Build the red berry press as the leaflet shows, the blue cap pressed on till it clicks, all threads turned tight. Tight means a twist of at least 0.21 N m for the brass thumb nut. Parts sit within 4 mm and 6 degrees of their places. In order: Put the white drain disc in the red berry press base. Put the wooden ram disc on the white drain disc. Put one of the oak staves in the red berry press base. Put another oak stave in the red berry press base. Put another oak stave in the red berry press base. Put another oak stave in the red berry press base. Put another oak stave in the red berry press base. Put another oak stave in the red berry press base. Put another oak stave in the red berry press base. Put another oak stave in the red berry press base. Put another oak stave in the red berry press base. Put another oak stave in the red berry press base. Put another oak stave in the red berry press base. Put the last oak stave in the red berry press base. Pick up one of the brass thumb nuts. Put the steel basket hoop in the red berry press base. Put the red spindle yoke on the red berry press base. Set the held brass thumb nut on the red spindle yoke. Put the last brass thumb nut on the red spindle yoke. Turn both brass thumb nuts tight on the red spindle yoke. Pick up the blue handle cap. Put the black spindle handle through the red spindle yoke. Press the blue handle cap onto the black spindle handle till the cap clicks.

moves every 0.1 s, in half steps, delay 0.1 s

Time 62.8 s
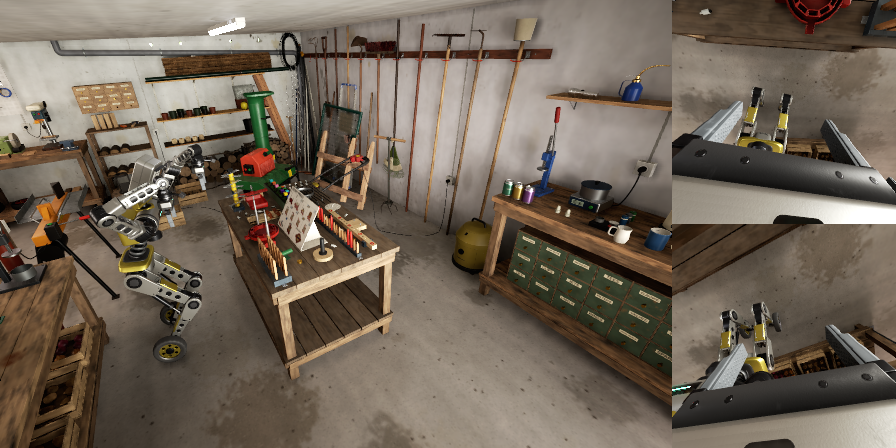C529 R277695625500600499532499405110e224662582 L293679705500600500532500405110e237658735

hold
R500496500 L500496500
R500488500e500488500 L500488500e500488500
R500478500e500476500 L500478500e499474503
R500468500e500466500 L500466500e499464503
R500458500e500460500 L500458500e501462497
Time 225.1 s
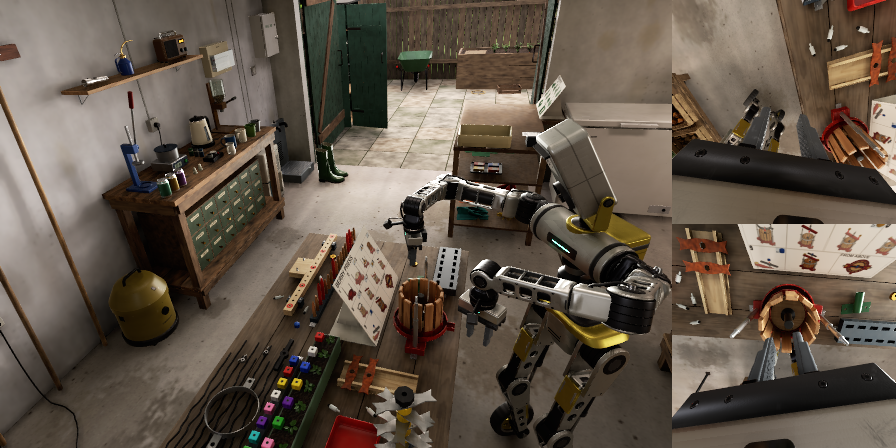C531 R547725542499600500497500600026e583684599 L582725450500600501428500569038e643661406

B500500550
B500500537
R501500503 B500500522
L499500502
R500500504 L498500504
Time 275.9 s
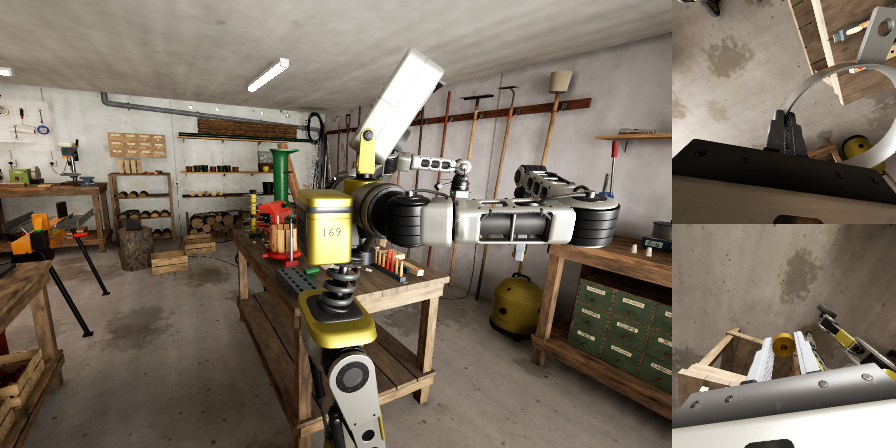C512 R623561445499600500450500414029e603520378 L622557549500600500520500598004e550500557

L498496501 B446503446
B442503443
B439503439
B436504436
R497498499 L500496500 B434504433
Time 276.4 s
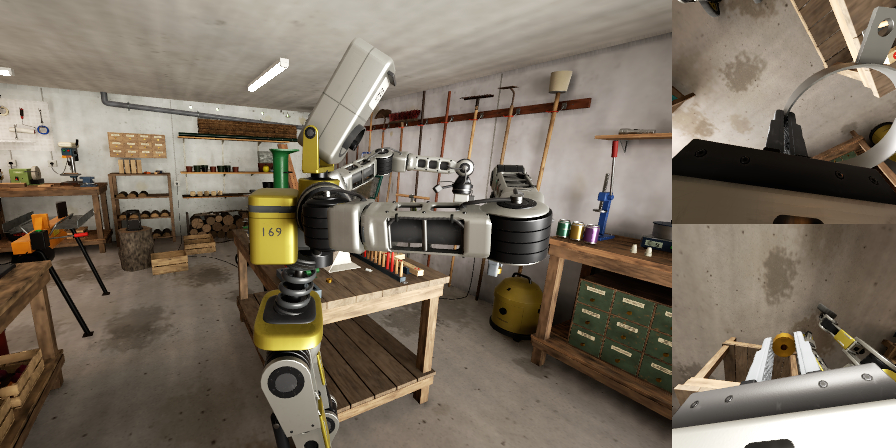C512 R588561415499600500432500427029e555520353 L610557517500600500541500591004e541500540

B431504431
B429505428
B427505427
B426505426
B425505425
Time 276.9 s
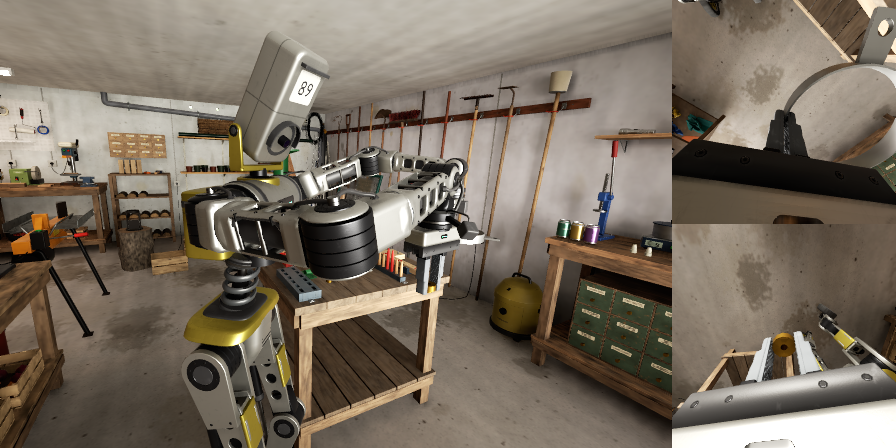C512 R544561391500600500417500445029e503520340 L589557485500600500562500579004e530500525

B425506424
B425505425
B425505426
B426505426
B428505427
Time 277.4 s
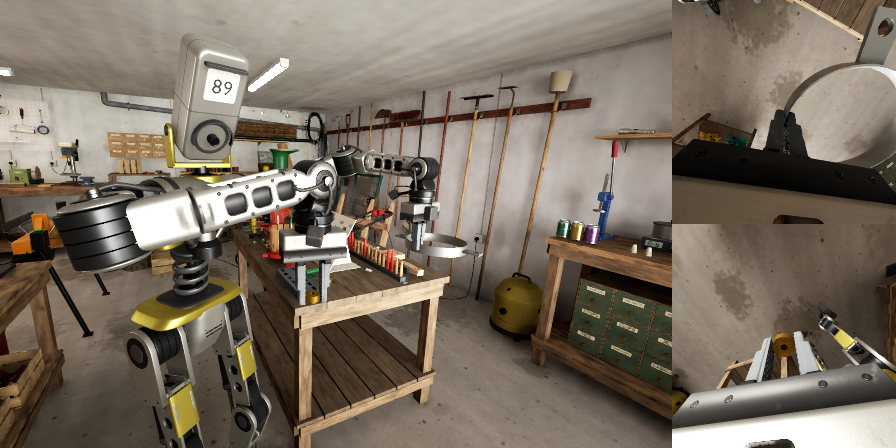C512 R481561377500600500404500473029e420520342 L552557453500600500583500556004e506500508

B430505429
B432504432
B434504434
B437504437
B440504440
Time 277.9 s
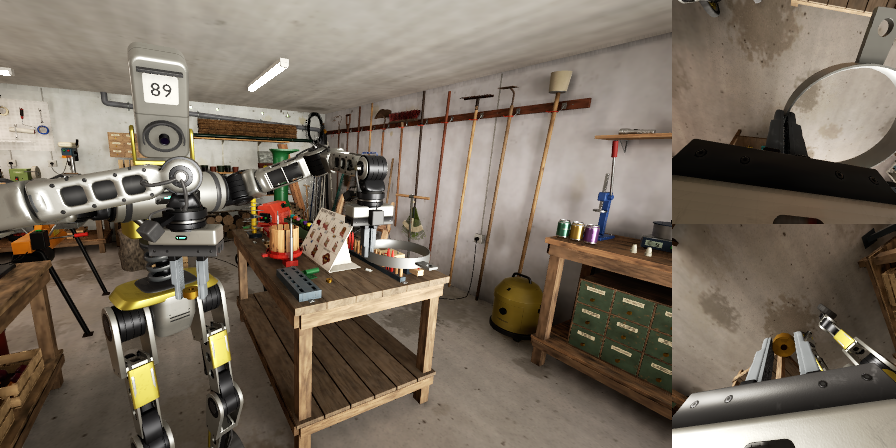C512 R432561380500600500400500496029e371520358 L520557437500600500593500536004e489500502

B444503444
B448502448
B452502452
R503500501 B457502456
R503500501 B462501461
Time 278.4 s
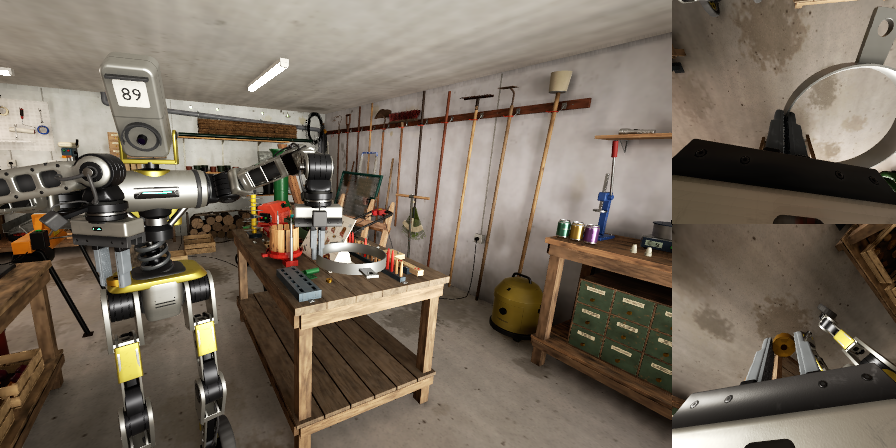C512 R393561391500600500401500516029e326520382 L489557430500600500599500517004e472500500

L503498501 B466501466
B471501471
L501496502 B476501476
B482500482
R502500499 L503498501 B488500488
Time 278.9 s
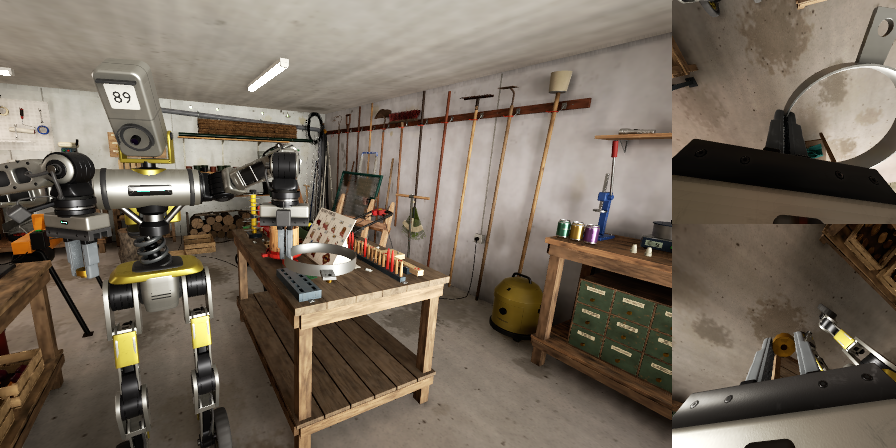C512 R371561401500600500404500527029e303520401 L472557429500600500600500506004e461500500

B494500493
hold
hold
R500500500
hold
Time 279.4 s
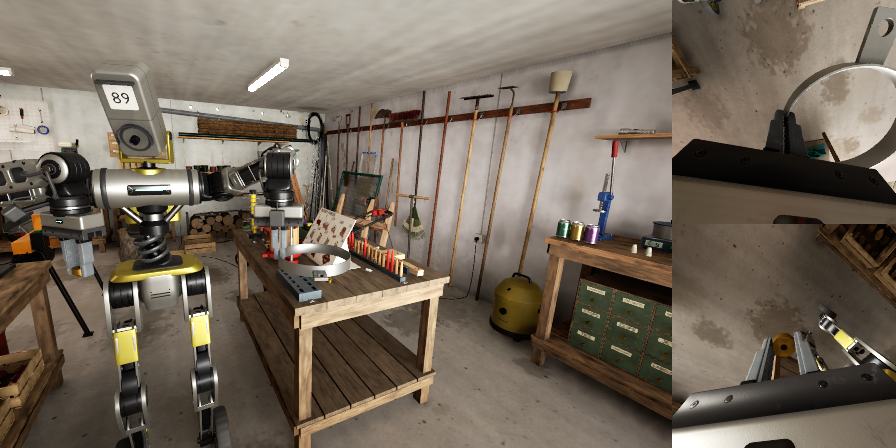C512 R369561403500600500404500528029e299520405 L469557429500600500600500504004e459500500

hold
B499500500
B494500498
B487500495
B479500492
B471500490
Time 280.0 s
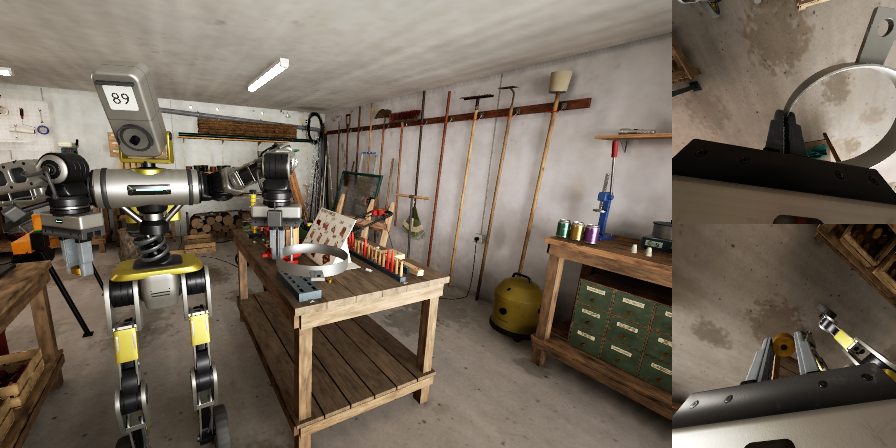C512 R365561407500600501404499529029e295520410 L466557431499600500600501502004e457500503

B464500488
B458501486
B452501484
B447501481
B442501480
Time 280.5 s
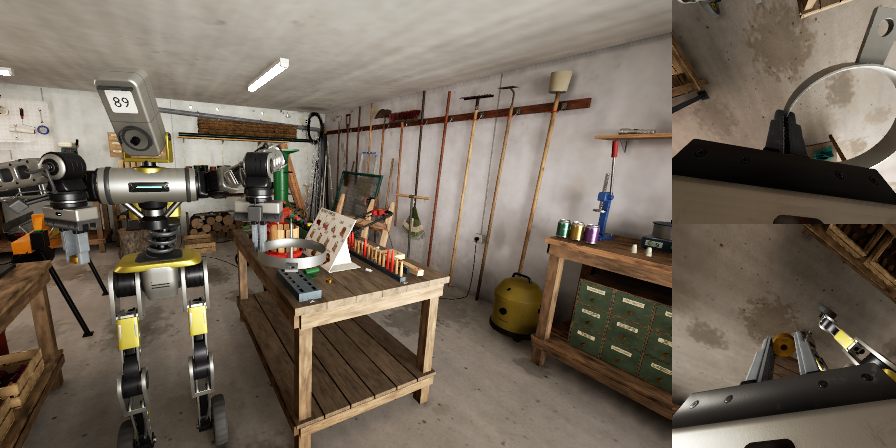C512 R348561426500600500406499535029e278520434 L450557445500600500600500497004e445500518

L498496501 B438501478
R498498501 B434501477
B431502476
B429502476
B428502475
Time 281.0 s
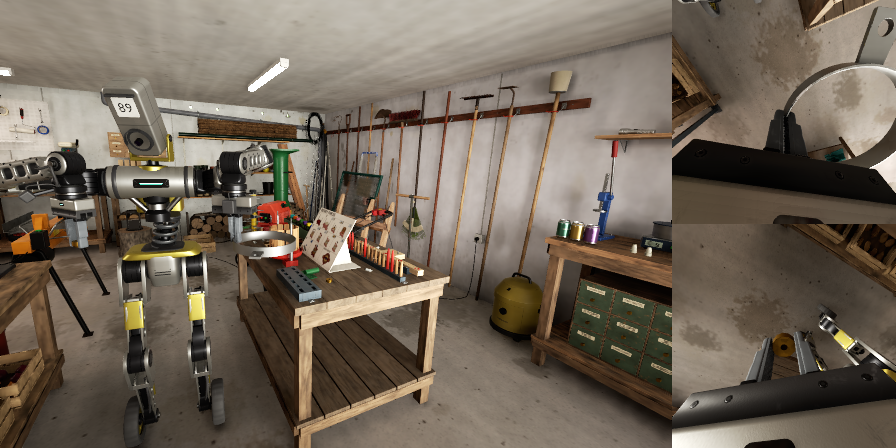C512 R324561458500600500410500543029e255520472 L427557469500600500599500488004e429500541

B427502474
L500496500 B427502474
B428501475
B430501476
B433501477
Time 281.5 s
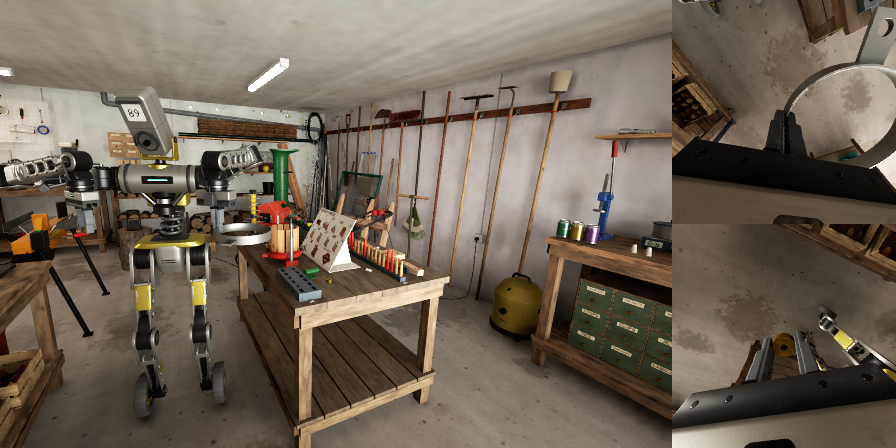C512 R301561495500600500414500551029e234520515 L405557496500600500598500479004e414500567

B436502478
B440502479
B444501480
B450500482
R500500500 B456500485
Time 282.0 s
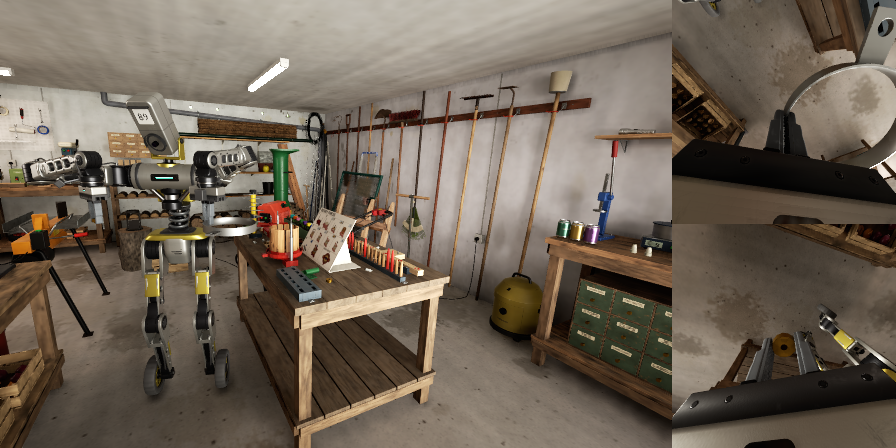C512 R287561524500600500418500557029e222520545 L391557517500600500596500472004e405500586

L502498499 B462501487
B468501489
R502500499 B475500491
B483500494
B490500496
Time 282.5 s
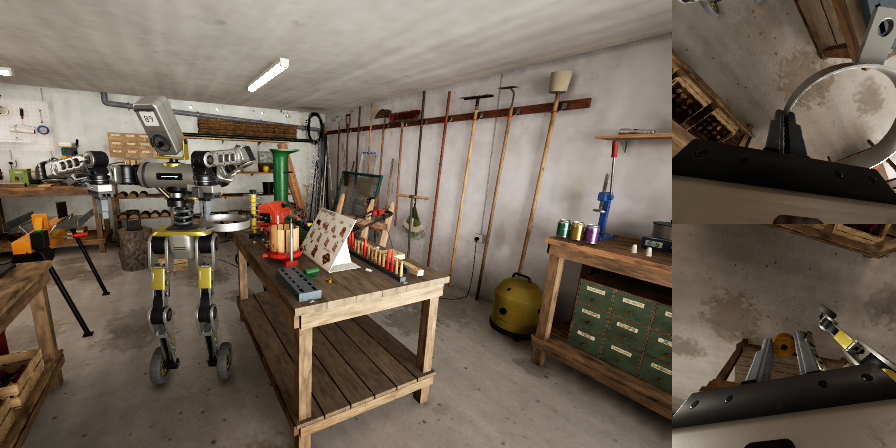C512 R279561543500600500420500561029e214520570 L382557532500600500595500468004e399499602

hold
hold
hold
hold
hold
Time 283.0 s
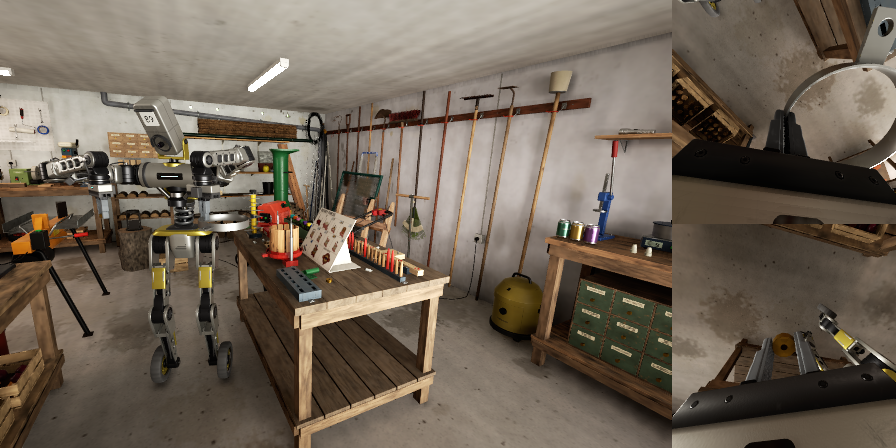C512 R279561544500600500421500561029e214520571 L382557532500600500595500468004e398500602

hold
B497500505
B491500515
B483500527
L502494506 B475499539
R501498504 L502494506 B468498550
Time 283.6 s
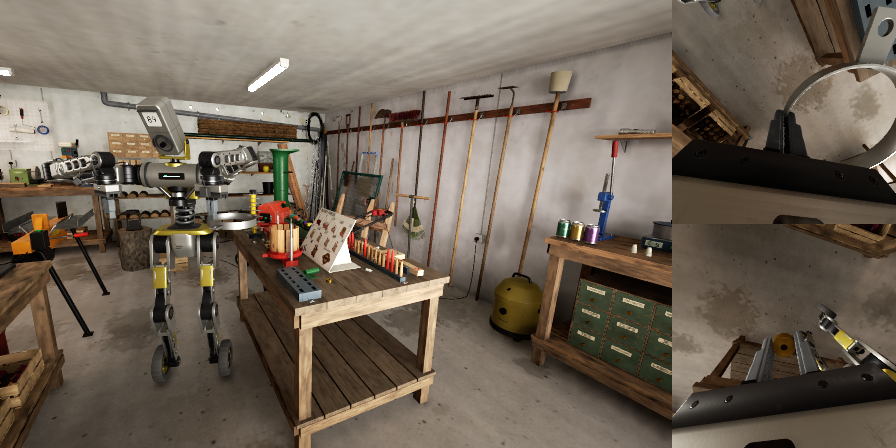C512 R284561547500600501417499556029e217520571 L388557541500600500596500473004e400500610

R501498502 L501496504 B462498559
R501498502 B458498566
L503496503 B454497572
R501498502 B452496577
B451496578
